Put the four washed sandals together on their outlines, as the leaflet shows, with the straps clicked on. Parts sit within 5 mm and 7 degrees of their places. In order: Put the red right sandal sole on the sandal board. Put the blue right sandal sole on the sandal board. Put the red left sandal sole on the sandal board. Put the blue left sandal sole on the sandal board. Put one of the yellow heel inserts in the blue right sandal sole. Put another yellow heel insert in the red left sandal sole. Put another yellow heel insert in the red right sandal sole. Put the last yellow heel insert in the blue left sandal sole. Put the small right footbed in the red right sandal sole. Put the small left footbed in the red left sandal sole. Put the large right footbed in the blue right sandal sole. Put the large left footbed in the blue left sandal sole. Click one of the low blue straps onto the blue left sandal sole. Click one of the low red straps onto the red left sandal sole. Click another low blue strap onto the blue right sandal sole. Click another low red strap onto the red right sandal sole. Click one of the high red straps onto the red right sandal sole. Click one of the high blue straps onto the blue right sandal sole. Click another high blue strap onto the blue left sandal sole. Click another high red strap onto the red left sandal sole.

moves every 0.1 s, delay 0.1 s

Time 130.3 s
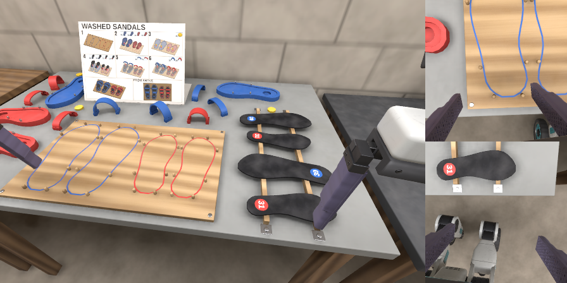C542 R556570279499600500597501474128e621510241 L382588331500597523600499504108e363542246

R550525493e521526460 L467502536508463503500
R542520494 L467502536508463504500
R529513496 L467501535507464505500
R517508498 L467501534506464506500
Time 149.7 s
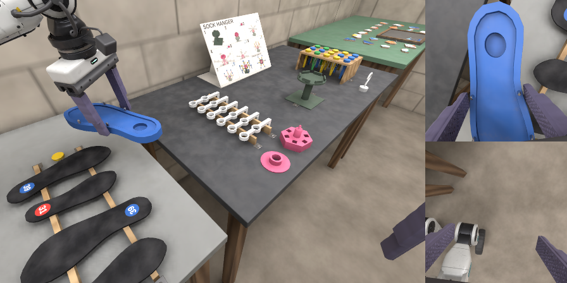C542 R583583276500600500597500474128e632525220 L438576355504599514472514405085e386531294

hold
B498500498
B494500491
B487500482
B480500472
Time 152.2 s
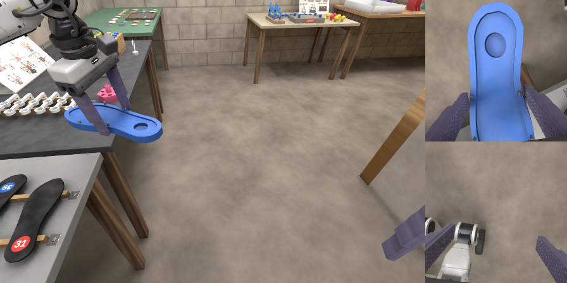C541 R583583275500600500597500474128e633525223 L438576356503599514472514405085e386531294

B489500484
L499500501
hold
hold
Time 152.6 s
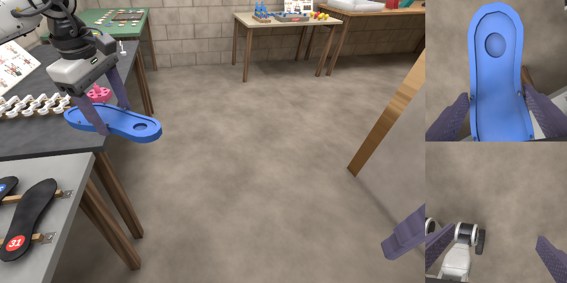C541 R583583276500600500597500474128e632525220 L438576356503599514472514405085e386531294

L500500500
R500500500
hold
hold
hold
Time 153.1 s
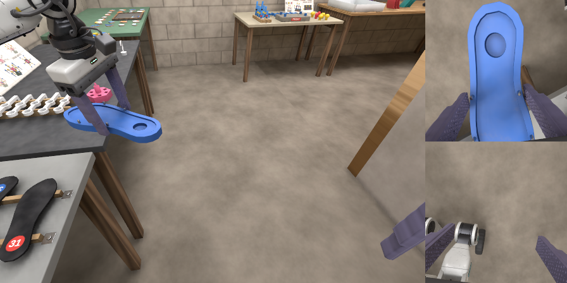C542 R583583276500600500597500474128e632525220 L438576356504599514472514405085e386531294

hold
B496500505
B490500514
B482500524
B474499534
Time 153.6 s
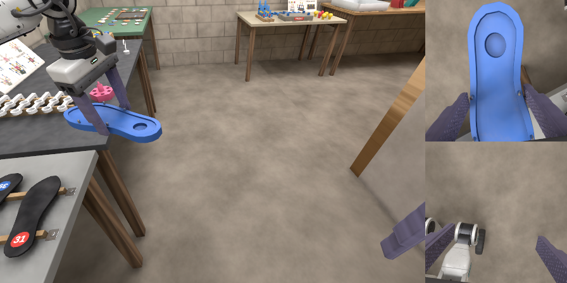C542 R583583276500600500597500474128e632525220 L438576355503599513472514405085e386531294

R499499500 L499499499 B467499543
B461498551
L499499499 B455498559
R500500500 L499499499 B451497565
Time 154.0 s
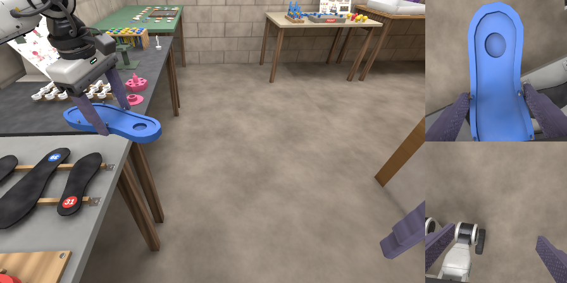C542 R582583276500600500597500474128e632525220 L438576355504599514472514405085e386531294

B447496570
B444496575
L500499499 B441496578
L499499499 B440496579
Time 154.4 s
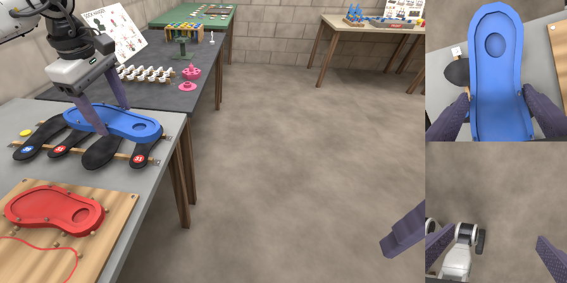C542 R582583276500600500597500474128e632525220 L438576355504599514472514405085e386531294

B440495580
B441495579
B442496577
R500500500 B445496573
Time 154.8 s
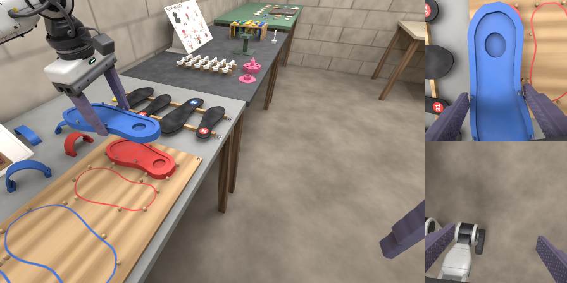C542 R582583276500600500597500474128e632525220 L437576355504599514472514405085e386531294

B449497569
B453497563
B458498556
L501499500 B463498548
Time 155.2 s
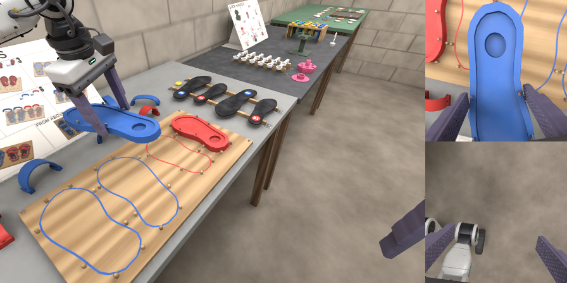C542 R582583276500600500597500474128e632525221 L438576355504599514472515405085e386531294

B470499540
R501501500 L502500501 B477499531
B484500521
R501500500 B492500511
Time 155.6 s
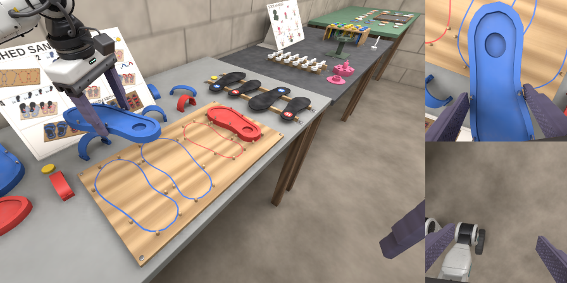C541 R583583276500600500597500474128e632525221 L438576355504599514472515405085e386531294

R501500499 L501500501
hold
hold
hold
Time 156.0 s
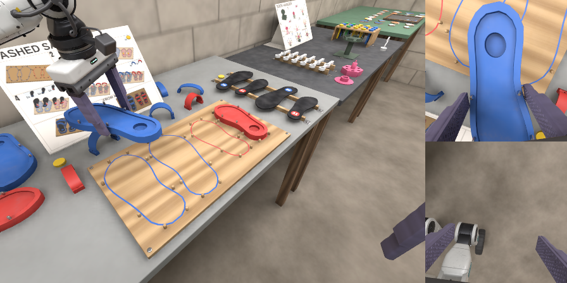C542 R583583276500600500597500474128e632525220 L438576356504599514472514405085e386531294

hold
hold
L514504498500504500500
L530509497500509500500
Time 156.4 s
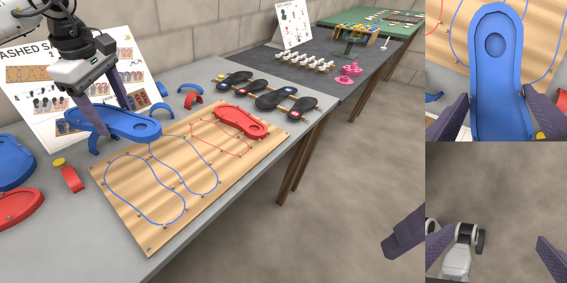C542 R583583276500600500597500474128e632525220 L438576356504599514472514405085e386531294

L546514496500514500500
L557517494500517500500
L562520493500519500490
L562520493500519500490
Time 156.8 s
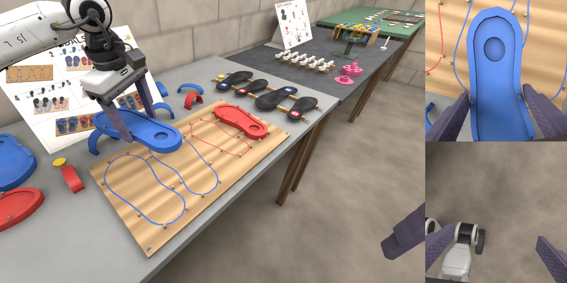C542 R583583276500600500597500474128e632525220 L456582354506599512454514412084e394532301

L556518494500517500490
L547514495500514499500e530502515
L533509496500510499500
L519505498501506499500
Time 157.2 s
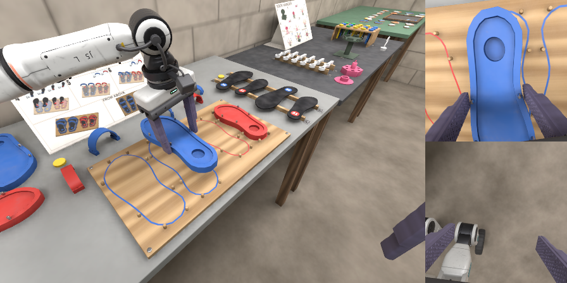C542 R583583276500600500597500474128e632525220 L481590351509599510433513427083e409534310

L508502499
L502500500
L500499500500500500500
hold
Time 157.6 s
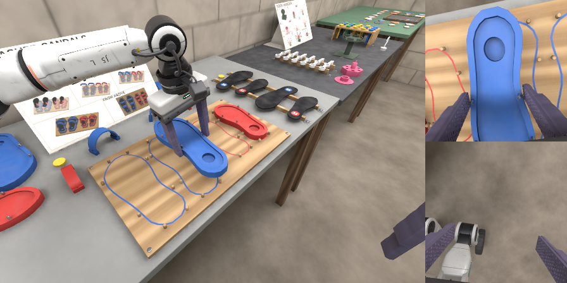C542 R583583276500600500597500474128e632525220 L486592351510599510429514431083e412535311

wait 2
L493505499500501501500
L486511498500501502500
L486516497499501502500
L490517498
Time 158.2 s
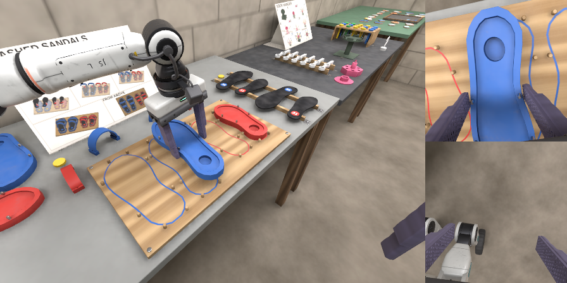C542 R583583276500600500597500474128e632525220 L483594350509599510428513431083e410536311

L494516499
L497514499
L499513499
L500510500
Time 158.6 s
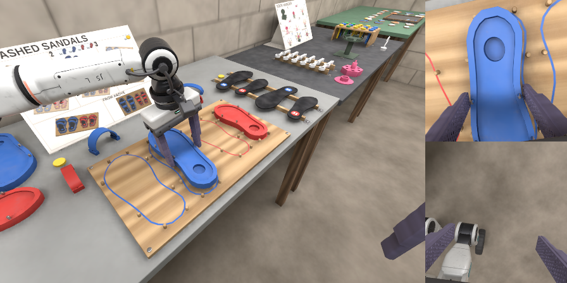C542 R583583276500600500597500474128e632525220 L480601350508599509428512432083e408539310

L500506500
hold
hold
L500500500500501500527
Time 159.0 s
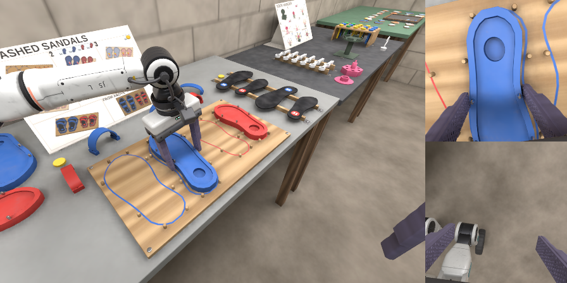C542 R583583276500600500597500474128e632525220 L480604350508599509428512432083e408540310

hold
hold
hold
hold
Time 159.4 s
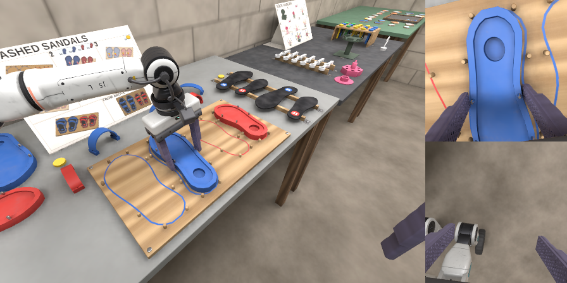C542 R583583276500600500597500474128e632525220 L480604350508599509427512432089e408540310

hold
L500497500
L500487500
L499475500
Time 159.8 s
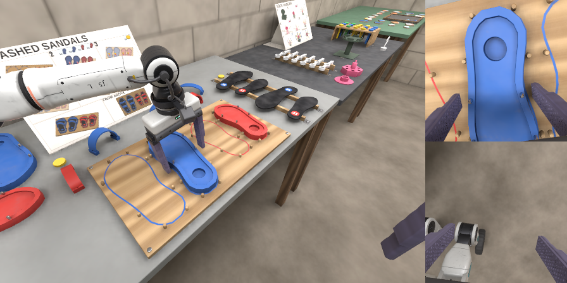C542 R583583276500600500597500474128e632525220 L480603350508599509427512432110e408540310

L497469498500499500500
L492469496500496500500
L478478490498491500500
L463487484497485499500
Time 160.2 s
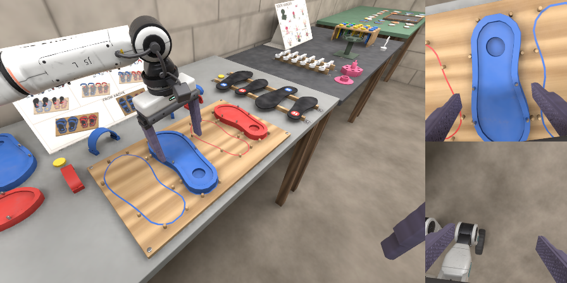C542 R583583276500600500597500474128e632525220 L477591348508599509430512429110e406535309

L451495478496480498500
L444499474496478498500e452499464
L442500473496477497500
L442500473496477497500
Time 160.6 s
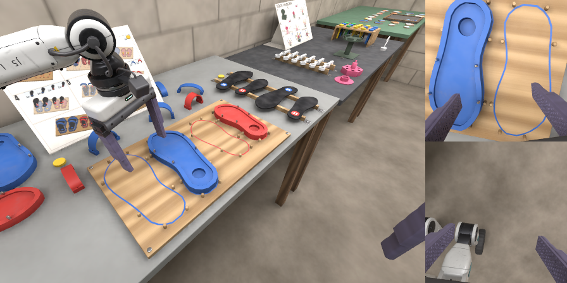C542 R583583276500600500597500474128e632525220 L456588338509599507455510411110e389534297

L442501473496477497500
L442501473496476497500
L442501474496476497500
L442501474497477496500
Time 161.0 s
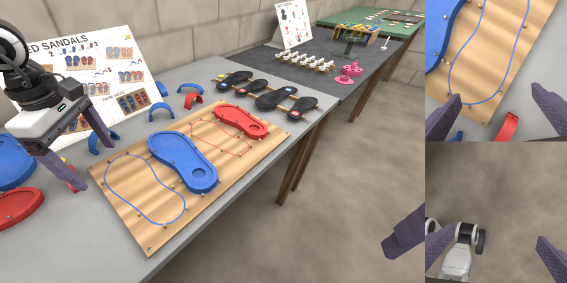C542 R583583276500600500597500474128e632525220 L430588327512599506490507401110e371536274

L442501474498477496500
L443500474498477496500
L443500475498477496500e496506442
L442500476498477496500e500507448
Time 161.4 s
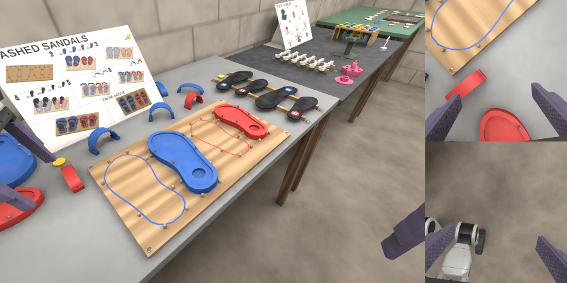C542 R583583276500600500597500474128e632525220 L405588315516598509525504403110e363538246

L442500476499477497500e503506450
L443501476500477497500e506505455
L449501478500479497500e507505465
L457500482500483497500e506504475
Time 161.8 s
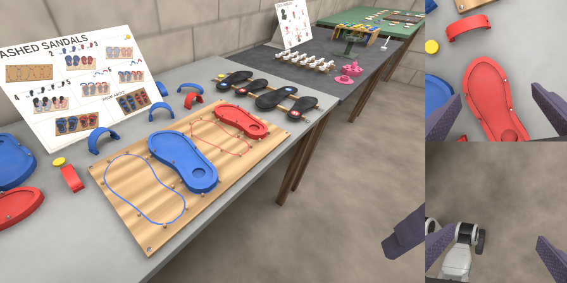C542 R583582276500600500597500474128e632525220 L380588305519597514557501418110e364540224

L470500487500488498500
L482500492500493500500
L492499497500497501500
hold
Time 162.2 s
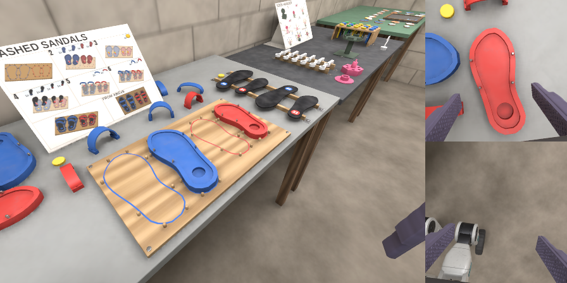C542 R583582276500600500597500474128e632524220 L369588299519597518569500428110e366541216

hold
L500500501500500500500
hold
L502505502
L506514505
